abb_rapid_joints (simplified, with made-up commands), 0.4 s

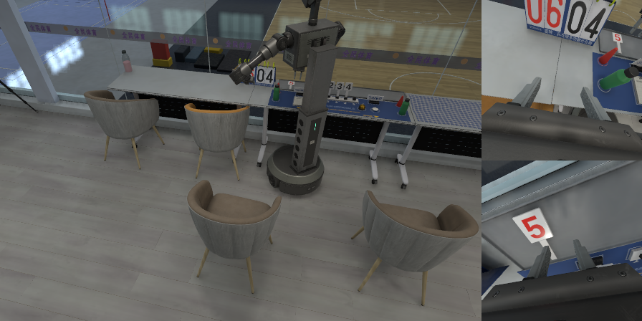R joints 25 0 25 57 -48 -97 72, 499 -272 832, -19 19 -96, -71 -71 0, 45. L joints -2 61 -33 114 -24 -18 50, 420 314 961, 53 -47 -71, -66 -75 0, 78. Torso joints 944. Base. Camera -1780 1487 2269, 67 -33 -67, -45 -90 0
T_ROB_R: MoveAbsJ [25.4,-0.4,25.4,57.0,-48.2,-96.7,71.8], v10, fine, tool0;
T_ROB_R: g_MoveTo 44.8;
T_ROB_L: MoveAbsJ [-2.1,61.3,-33.2,114.4,-24.0,-17.9,49.9], v10, fine, tool0;
T_ROB_L: g_MoveTo 77.7;
Set_torso [944.5];
Set_base [0.0,0.0,0.0];

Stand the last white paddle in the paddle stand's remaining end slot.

T_ROB_R: MoveAbsJ [25.5,-0.2,25.2,56.6,-48.0,-96.4,71.7], v150, fine, tool0;
T_ROB_L: MoveAbsJ [-1.9,61.2,-33.2,114.4,-24.1,-18.0,49.9], v150, fine, tool0;
Set_base [0.1,0.0,5.7];
